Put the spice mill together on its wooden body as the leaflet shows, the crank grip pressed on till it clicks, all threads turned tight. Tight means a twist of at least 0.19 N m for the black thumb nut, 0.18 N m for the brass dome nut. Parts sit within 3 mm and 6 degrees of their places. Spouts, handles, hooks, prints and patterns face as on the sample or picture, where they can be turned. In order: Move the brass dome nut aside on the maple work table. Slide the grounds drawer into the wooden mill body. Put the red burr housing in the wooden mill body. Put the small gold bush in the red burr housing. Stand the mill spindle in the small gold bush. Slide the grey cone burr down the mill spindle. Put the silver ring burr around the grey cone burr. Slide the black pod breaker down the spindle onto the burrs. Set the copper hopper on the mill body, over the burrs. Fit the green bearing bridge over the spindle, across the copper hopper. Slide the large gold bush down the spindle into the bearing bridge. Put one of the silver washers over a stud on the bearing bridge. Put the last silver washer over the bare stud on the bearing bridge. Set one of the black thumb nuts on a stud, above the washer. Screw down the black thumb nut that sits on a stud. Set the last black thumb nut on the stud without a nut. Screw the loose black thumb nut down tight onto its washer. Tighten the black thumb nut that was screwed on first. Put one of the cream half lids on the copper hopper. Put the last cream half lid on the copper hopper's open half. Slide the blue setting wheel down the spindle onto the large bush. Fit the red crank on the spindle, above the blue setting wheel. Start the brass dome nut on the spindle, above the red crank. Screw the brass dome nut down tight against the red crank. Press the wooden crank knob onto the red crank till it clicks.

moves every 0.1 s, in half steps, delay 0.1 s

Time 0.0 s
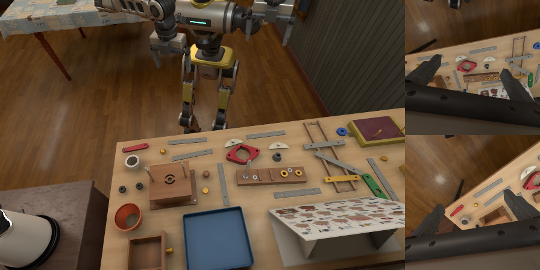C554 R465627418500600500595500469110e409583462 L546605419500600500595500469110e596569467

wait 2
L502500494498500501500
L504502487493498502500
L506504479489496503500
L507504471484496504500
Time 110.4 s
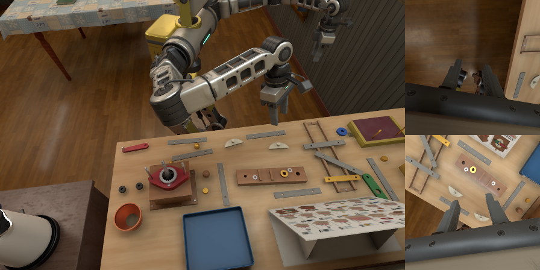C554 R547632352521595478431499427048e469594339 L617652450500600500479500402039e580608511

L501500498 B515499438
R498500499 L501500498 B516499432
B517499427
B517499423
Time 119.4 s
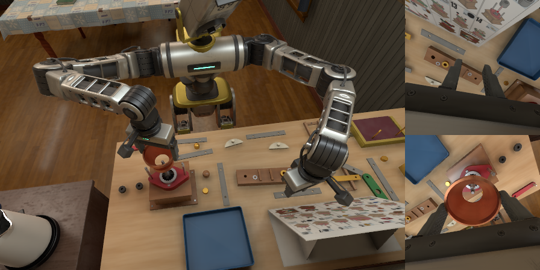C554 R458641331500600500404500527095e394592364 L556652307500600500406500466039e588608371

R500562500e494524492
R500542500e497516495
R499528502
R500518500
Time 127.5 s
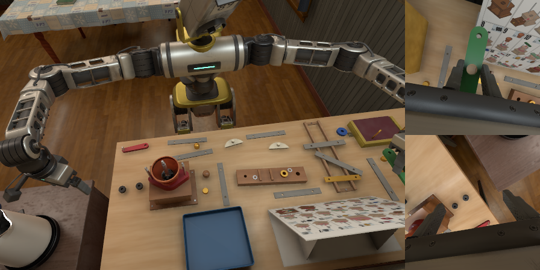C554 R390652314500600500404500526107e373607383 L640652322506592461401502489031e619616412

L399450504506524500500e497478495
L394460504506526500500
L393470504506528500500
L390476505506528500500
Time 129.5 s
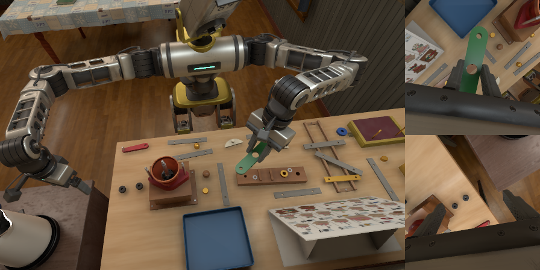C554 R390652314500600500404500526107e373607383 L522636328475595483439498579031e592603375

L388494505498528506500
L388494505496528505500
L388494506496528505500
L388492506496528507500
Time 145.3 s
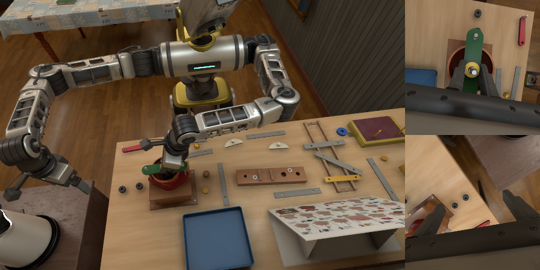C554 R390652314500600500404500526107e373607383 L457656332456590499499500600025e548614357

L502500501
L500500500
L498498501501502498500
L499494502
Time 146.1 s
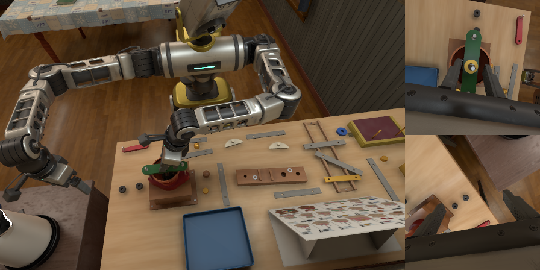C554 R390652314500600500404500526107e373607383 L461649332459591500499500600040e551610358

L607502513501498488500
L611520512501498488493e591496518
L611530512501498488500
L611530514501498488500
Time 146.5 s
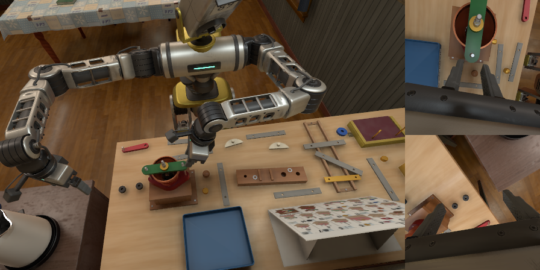C554 R390652314500600500404500526107e373607383 L484652335467594499497500600033e569609361

L611530514504496487500
L611528512502496486500
L611528512501498488500
L611530514501498488500
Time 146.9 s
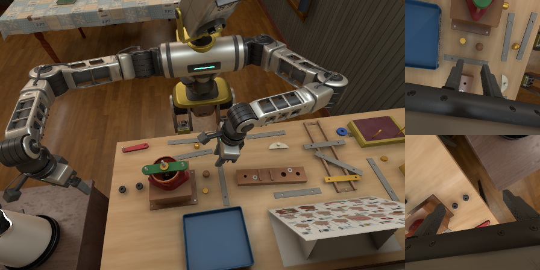C554 R390652314500600500404500526107e373607383 L511659338476597500495499600033e586611369

L611530514501498488500
L611528512501498488500
L611526512501498488500e559506555
L611528512501498488500e554502558
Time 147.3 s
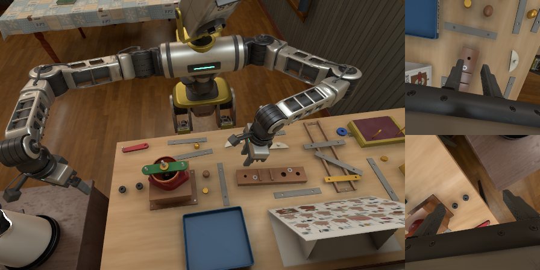C554 R390652314500600500404500526107e373607383 L532664340483599500493499600033e601614380

L611526512500498487500
L611528514500496487500
L611528514502496486500
L609528511502498486500
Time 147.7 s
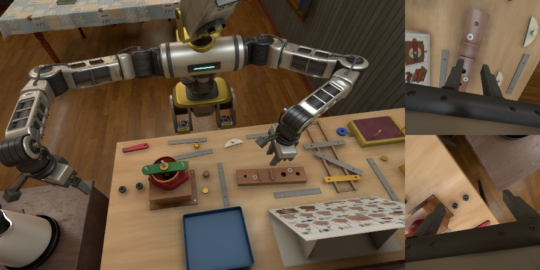C554 R390652314500600500404500526107e373607383 L556670343492600500491499600033e611616394

L605534510500498487500
L595542511499498489500
L560552507500498494500
L526556504
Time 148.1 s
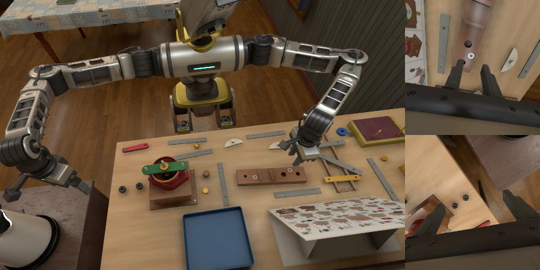C554 R390652314500600500404500526107e373607383 L574678345499600500489500599033e616620404

L506546500
L502530499
L500516500
hold
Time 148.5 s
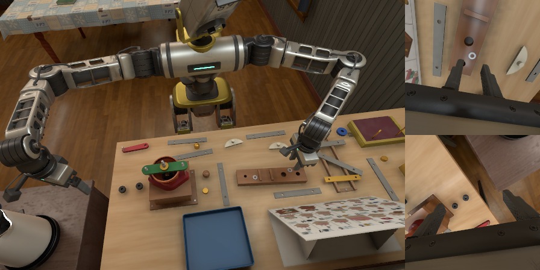C554 R390652314500600500404500526107e373607383 L575686345500600500489500599033e616622404

hold
hold
L498520499e499496496
L498542499e495506490
L499550498
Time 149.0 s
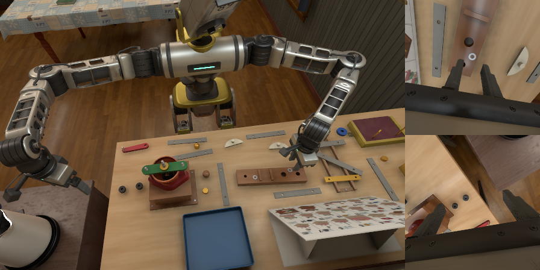C554 R390652314500600500404500526107e373607383 L575689345500600500489500599033e616622403

L500546500
L500534500
L500522500
L500510500
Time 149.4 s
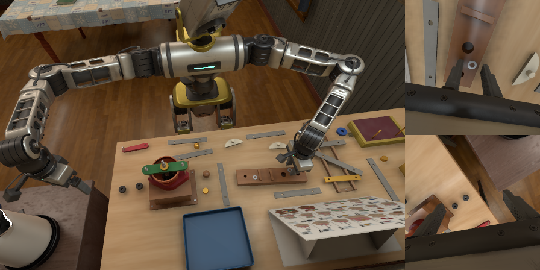C554 R390652314500600500404500526107e373607383 L575698345500600500489500599033e615625402

hold
L500502500501500498477
hold
hold
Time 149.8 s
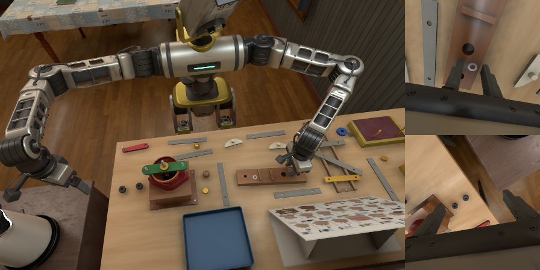C554 R390652314500600500404500526107e373607383 L575698345500600500489500599015e615625402

hold
hold
L500502500500500500494
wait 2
L498478499
L492452498
L472432488
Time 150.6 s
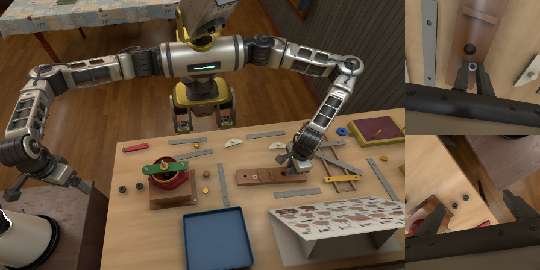C554 R390652314500600500404500526107e373607383 L575695345500600500489500599015e615624402

L450428479
L433430474
L427436472502502501500e467472442
L426438470
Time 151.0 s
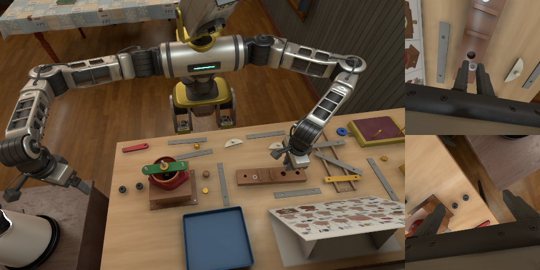C554 R390652314500600500404500526107e373607383 L564680340500600500489500599015e610619392

L427440470
L435448474
L446456478
L463470485
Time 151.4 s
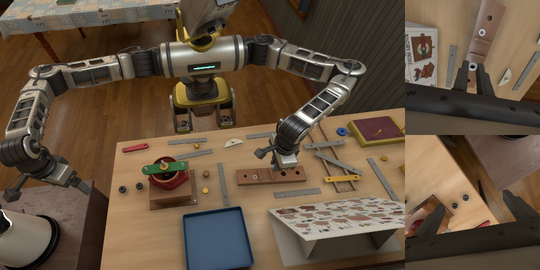C554 R390652314500600500404500526107e373607383 L548667334500600501490499599015e602614381

L474480490
L487490494
hold
hold
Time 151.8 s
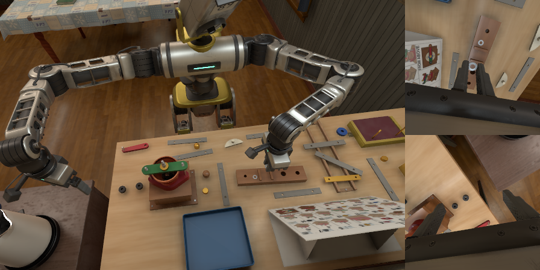C554 R390652314500600500404500526107e373607383 L544664333500600501490500599015e599613379

hold
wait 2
B496500500
B492500500
B493500500
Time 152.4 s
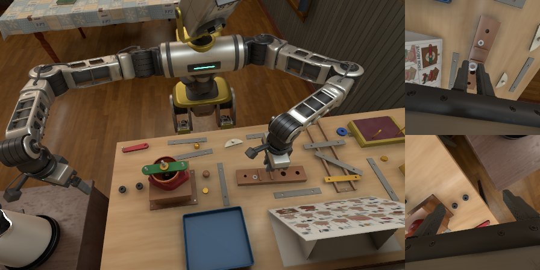C554 R390652316500600500404500526107e373607384 L544664335500600501490499599015e599613381

B496500495
B496500482
R498502499 B492500465
L497498503498502499500 B488501449
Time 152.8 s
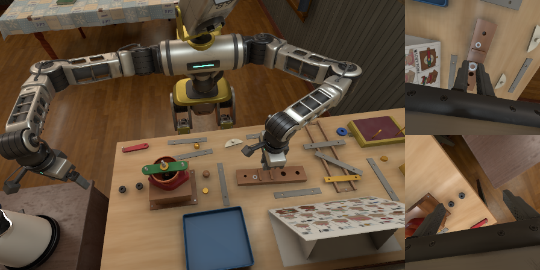C554 R384652323500600500405500531107e370607393 L539665334500600501495499600015e596613378

R496500505 B485501438
L498500499 B484501433
B485501434
B486501440
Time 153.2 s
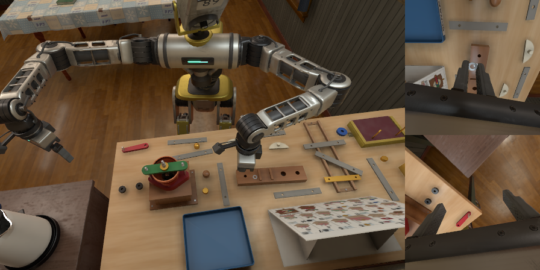C554 R363652352500600500413500549107e363607423 L517664333500600500515500599015e582613365

B489500451
B492500466
R501500498 L502500499 B496500484
R501500496
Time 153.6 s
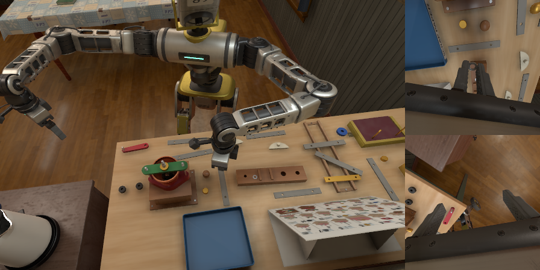C554 R354652370500600500418500558107e361607441 L505664335500600500525500597015e573613359

R504500495
hold
R500500500
hold
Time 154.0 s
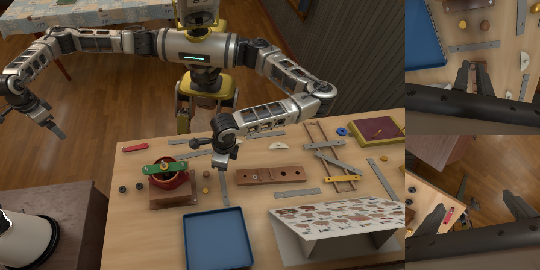C554 R354652369500600500418500558107e362607440 L506664334500600500525500597015e574613359

hold
L482484499500496500500
L463464499500492500500
L442446498500488500500
L432436497500484500500
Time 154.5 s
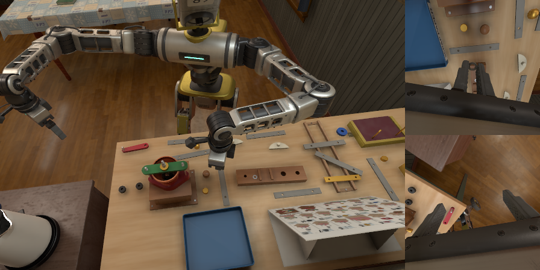C554 R354652369500600500418500558107e362607440 L499658334500600500520500598015e567609357

L426432497500484500500
L425430499500484500500
L425430499500484500500
L430436498500484500500
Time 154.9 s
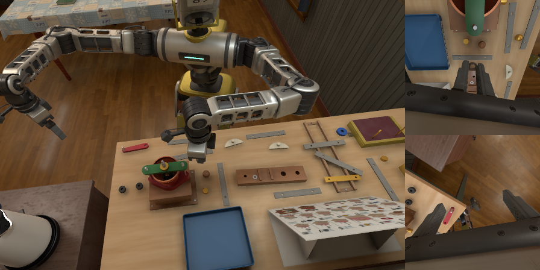C554 R354652369500600500418500558107e362607440 L483643334500600500508500600015e551602355

L440462497498486499500
L455492497498490499500
L476514497499494502500
L492524500
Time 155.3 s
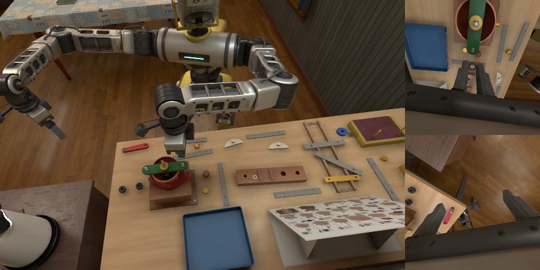C554 R354652369500600500418500558107e362607440 L474639333501600500500500600015e540599355

L500524500
L502516501
L500508500
hold
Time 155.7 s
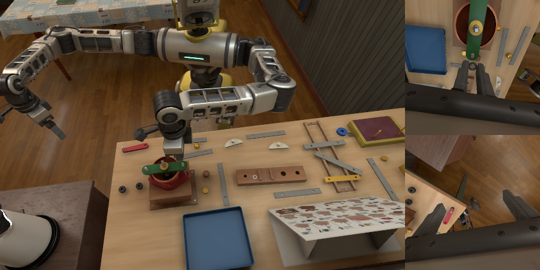C554 R354652369500600500418500558107e362607440 L473643333500600500500500600015e541601355

hold
hold
L502520499
L502538499501502498500
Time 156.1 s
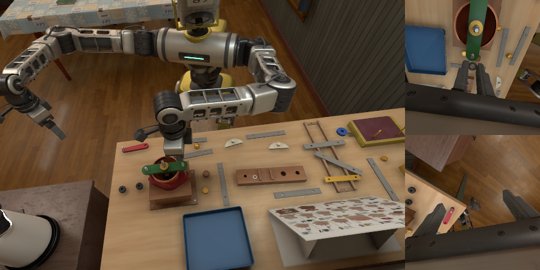C554 R354652369500600500418500558107e362607440 L473644333500600500500500600015e541602354

L502542499
L500530500500500500500
L500522500
L500516500
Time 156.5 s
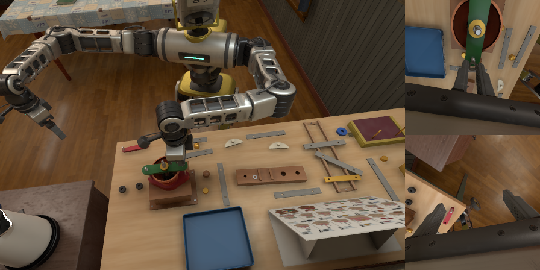C554 R354652369500600500418500558107e362607440 L474651333501600500500500600015e542605354

L500508500
hold
hold
L500504500
L500506500
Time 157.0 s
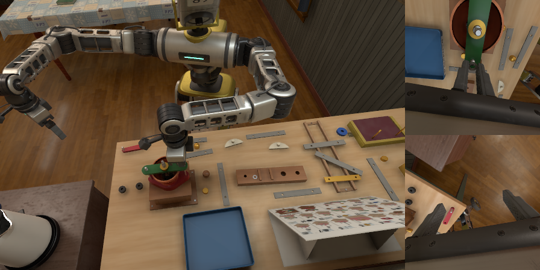C554 R354652369500600500418500558107e362607440 L474653333500600500500500600015e542606353

L502510501
L502512499
L501514498
L500512500
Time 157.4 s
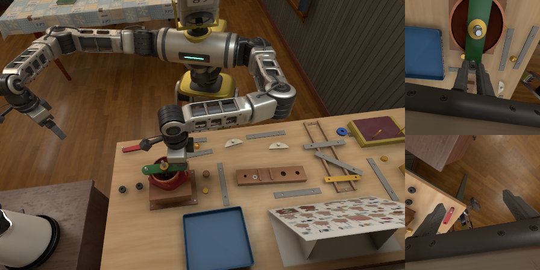C554 R354652369500600500418500558107e362607440 L474655333500600500500500600015e543607353

L500510500
hold
hold
L500504500
